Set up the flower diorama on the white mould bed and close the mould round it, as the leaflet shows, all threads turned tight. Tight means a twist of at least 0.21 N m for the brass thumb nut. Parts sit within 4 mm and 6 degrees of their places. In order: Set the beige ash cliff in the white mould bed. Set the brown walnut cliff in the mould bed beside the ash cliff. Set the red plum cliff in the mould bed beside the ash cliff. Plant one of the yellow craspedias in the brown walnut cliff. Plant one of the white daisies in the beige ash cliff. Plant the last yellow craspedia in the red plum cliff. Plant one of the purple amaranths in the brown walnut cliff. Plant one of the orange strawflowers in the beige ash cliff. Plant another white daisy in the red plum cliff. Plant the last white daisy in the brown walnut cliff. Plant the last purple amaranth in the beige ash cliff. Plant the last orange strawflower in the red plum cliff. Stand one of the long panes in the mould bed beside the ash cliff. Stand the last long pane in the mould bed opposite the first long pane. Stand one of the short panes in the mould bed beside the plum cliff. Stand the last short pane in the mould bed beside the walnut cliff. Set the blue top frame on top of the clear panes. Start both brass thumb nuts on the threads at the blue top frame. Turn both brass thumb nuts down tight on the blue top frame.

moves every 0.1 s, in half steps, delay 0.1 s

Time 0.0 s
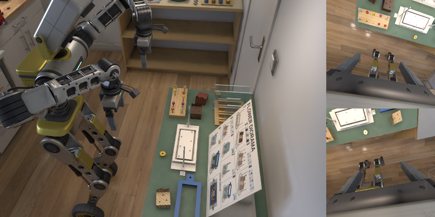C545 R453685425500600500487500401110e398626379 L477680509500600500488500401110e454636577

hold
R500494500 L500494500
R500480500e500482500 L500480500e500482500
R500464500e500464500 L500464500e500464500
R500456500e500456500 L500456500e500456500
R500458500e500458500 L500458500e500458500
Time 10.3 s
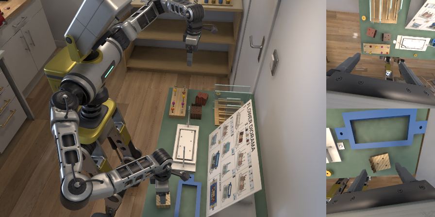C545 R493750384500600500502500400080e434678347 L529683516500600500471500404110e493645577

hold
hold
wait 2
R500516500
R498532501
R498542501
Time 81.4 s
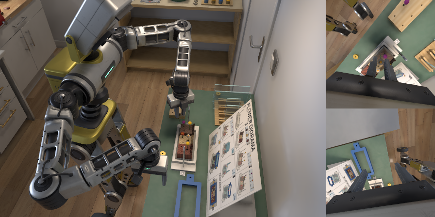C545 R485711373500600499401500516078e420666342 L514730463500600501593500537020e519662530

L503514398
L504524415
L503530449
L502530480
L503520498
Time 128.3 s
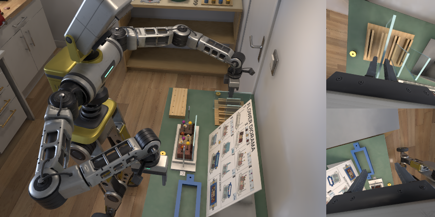C545 R485711373500600499401500516078e420665342 L580740513500600500489500401005e516669542

hold
hold
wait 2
L500478500e498484507
L500456500e497468510
L497438500e497468515
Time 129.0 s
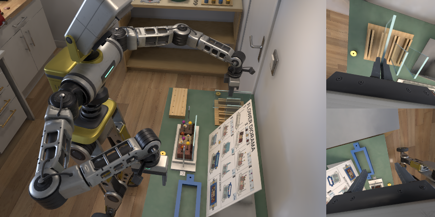C545 R485711373500600499401500516078e420665342 L580735512500600500488500401005e516666543

L490434497500494500500e496468518
L459444484500480500500
L424458468500464500500
L399480463500456500500
L390492457498454501500
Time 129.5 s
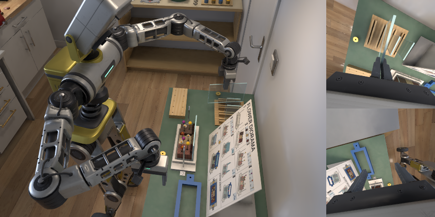C545 R484711373500600499401500516078e420665342 L565723507501600500512500401005e512658554

L387500454498454501500
L387500454500454503500
L387500454500454503500e491492515
L387500454498454501500e495488507
L386500455500454500500
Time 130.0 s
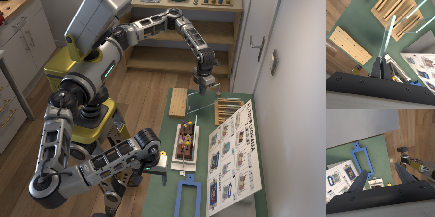C545 R485711373500600499401500516078e420665342 L535723495501600500552500415005e508656561

L387500454500454500500
L394500441498452501500
L406502427500448503500
L434500407501446502500
L464500391500446500500
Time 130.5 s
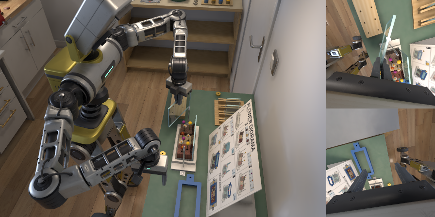C545 R485711373500600499401500516078e420665342 L509723477500600501585500448005e515656547

L489502383498446501500e529500382
L505506387497448500500e517500387
L509518409499462498500
L507532438499480498500
L505538468497492500500
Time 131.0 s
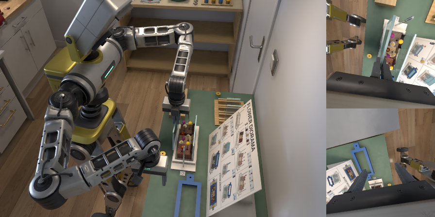C545 R485711373500600499401500516078e420665342 L509727451500600500599500483005e519658521

L503536490
L503522500
hold
hold
hold
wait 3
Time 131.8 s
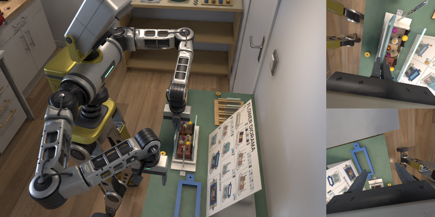C545 R485711373500600499401500516078e420665342 L509732450500600499599500484005e519661520

L503502498506498501500
L506504495510498500500
L506506495509500498500
L505508496506500498500
L503512498
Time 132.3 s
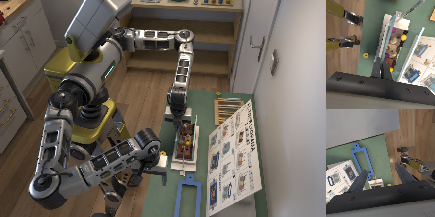C545 R485711373500600499401500516078e420665342 L511733449501600506599500485005e519661515

L500514497
L499512496
L498508494
L500508497497500500500
L501510504494500502500
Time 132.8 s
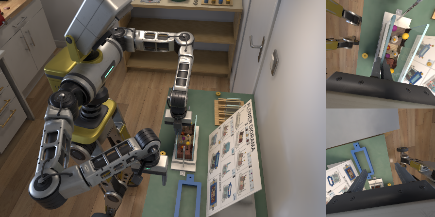C545 R485711373500600499401500516078e420665342 L511736448501600505599500485005e519663514

L501514507491500502500
L501516507493500501500
L501512504
hold
hold
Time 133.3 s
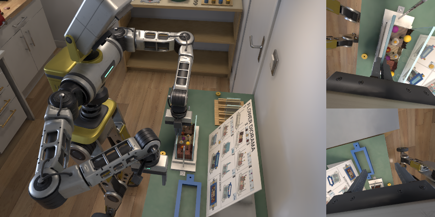C545 R484711373500600499401500516078e420665342 L511739449500600500599500485005e519665518

hold
hold
L500500500500500500500
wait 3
L500500500500500500510
L500500500500500500508
hold
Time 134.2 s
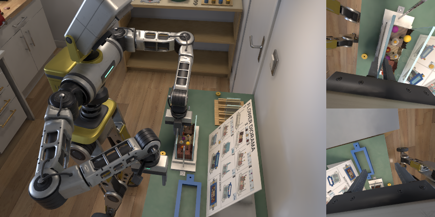C545 R485711373500600499401500516078e420665342 L511739449500600500599500485012e519665518

hold
hold
hold
L500482500
L501458502
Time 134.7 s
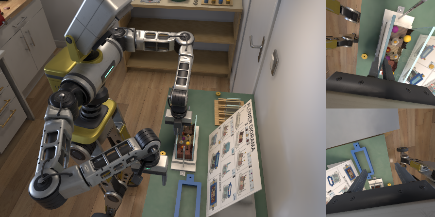C545 R485711373500600499401500516078e420665342 L511737449500600500599500485013e519664518

L504436502500504500500
L511424507500510500500
L541436529503528500500
L572458552501548502507
L591480566500556500500
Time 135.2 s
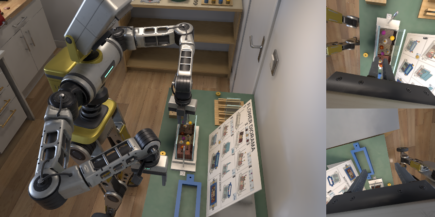C545 R484711373500600499401500516078e420665342 L520721455500600500594500465017e519656526

L595494568500558500500
L595500568500558500500
L596500569500556500500
L596500569500556500500
L595500568500556500500
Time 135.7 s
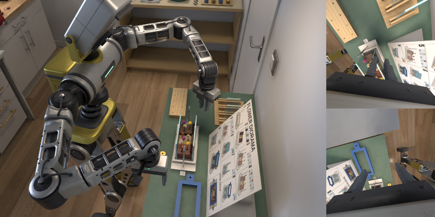C545 R485711373500600499401500516078e420665342 L546720474500600500563500422020e517658540

L595500568502556499500
L596500569502556499500
L595502568500558500500
L593508566500560500500
L582522558500556497500
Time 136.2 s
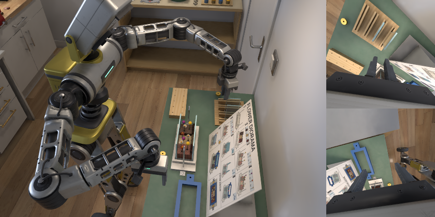C545 R485711373500600499401500516078e420665342 L572721493499600500514500401020e517660539

L567534546500548497500
L541538526502532499500
L517534509502516499500
L506522501
L502508499499502498500
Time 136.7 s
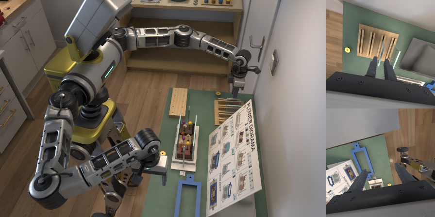C545 R485711373500600499401500516078e420665342 L581729500500600500489500401020e518665533

hold
hold
hold
L500512500
L499524498501502502500
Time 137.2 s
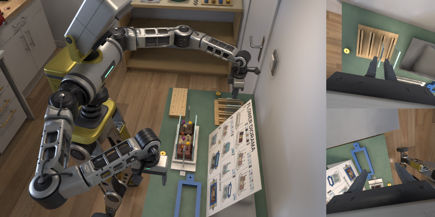C545 R485711373500600499401500516078e420665342 L581730500500600500489500401020e518666534

L499534498
L500538497
L500534500
L500526500
L500514500
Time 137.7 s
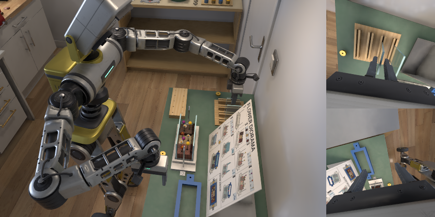C545 R485711373500600499401500516078e420665342 L581739500499600500488500401020e518670531

hold
L500500500
L500500500500500500480
hold
hold
hold
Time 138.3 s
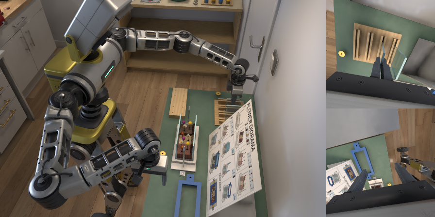C545 R485711373500600499401500516078e420665342 L581740500500600501488500401004e518670531

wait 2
L500480500
L500456500
L500436500499498498500
L500422500
L499404498500496500500
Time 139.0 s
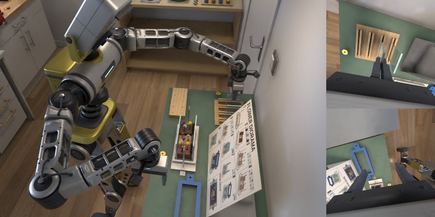C545 R485711373500600499401500516078e420665342 L581729500500600500489500401004e518664534

L496392495501494502500
L484392482501492502500e495444504
L467402465500492500500e495446507
L448432444500490500500e493460508
L429462426500486500500
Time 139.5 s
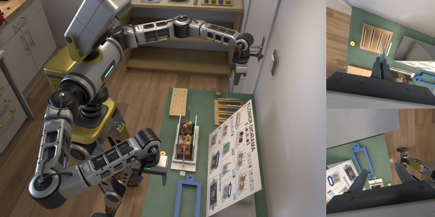C545 R484711373500600499401500516078e420665342 L576702494501600500495500400004e517651536

L421484417501486502500
L420496415500488503500
L420500415498488501500
L419500414500488500500
L417500415500488500500
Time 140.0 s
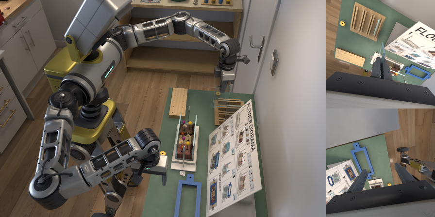C545 R485711373500600499401500516078e420665342 L555699472500600501507501400004e517648532

L417502415498490501500
L420500415498490501500
L420500415500488500500e498488440
L420500415500486500500e495486435
L421502417500488500500e492492432
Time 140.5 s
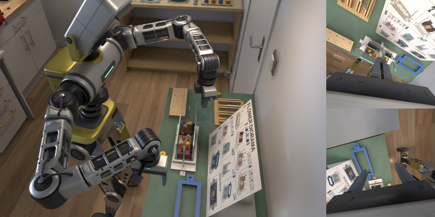C545 R485711373500600499401500516078e420665342 L532699448500600501518501402004e517646516

L428510425498490501500e491498433
L439518436498490501500
L465524462
L487528487
L499520498
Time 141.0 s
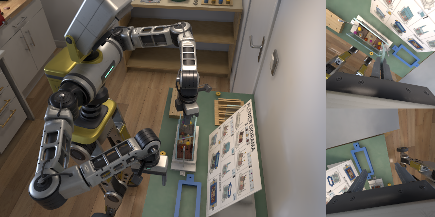C545 R484711373500600499401500516078e420665342 L517703432500600501526501403004e516647504

hold
hold
hold
L501500502
hold
hold
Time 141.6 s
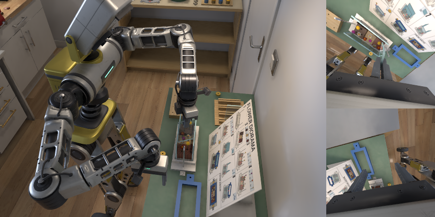C545 R485711373500600499401500516078e420665342 L517705432500600500526500403004e516648504

hold
L500510500
L500520500499504498500
L498520497499526498500
L498514494500548500500
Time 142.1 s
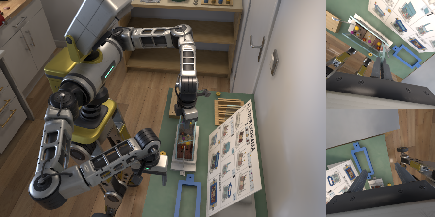C545 R485711373500600499401500516078e420665342 L517708432500600500518500402004e516649504

L498512484500554500500
L497516480500546500500
L498532484500528500500
L499552493
L500564500
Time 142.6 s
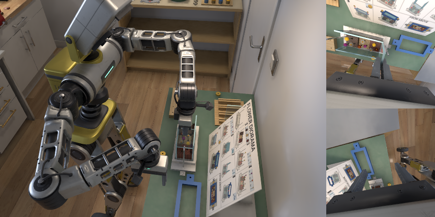C545 R485711373500600499401500516078e420665342 L517716429500600500485500401004e516655500

L500568500
L500566500
L500562500
L500546500
L500530500
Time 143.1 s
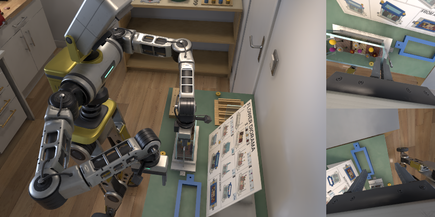C545 R485711373500600499401500516078e420665342 L517733429500600500485500401004e515663499

L500522500
L501522502
L500522500
L500518500
L500510500
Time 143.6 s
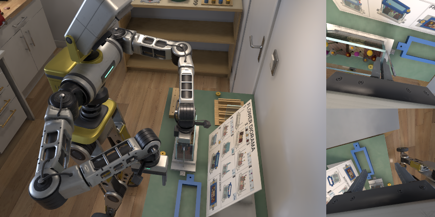C545 R485711373500600499401500516078e420665342 L517739429500600500485500401004e515667499

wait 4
L500500500
hold
hold
hold
L500500500500500500510
L500500500500500500509
hold
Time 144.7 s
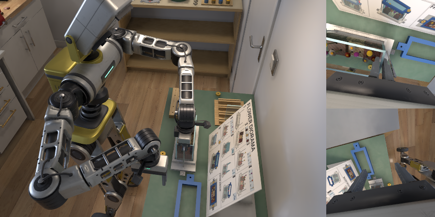C545 R485711373500600499401500516078e420665342 L517739429500600500485500401014e515667499

hold
hold
hold
hold
L500480500
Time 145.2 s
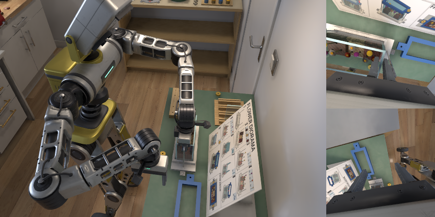C545 R485711373500600499401500516078e420665342 L517739429500600500485500401013e515667499

L500458500
L502432503
L507418509
L532424531
L562442556500498500507
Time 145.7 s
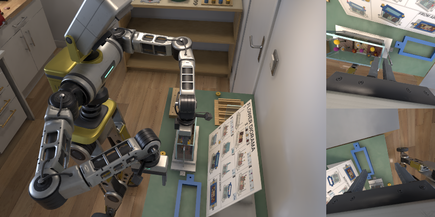C545 R485711373500600499401500516078e420665342 L518723430500600500485500401013e517657503

L581466573
L586488580
L587498581
L589500583
L589500583
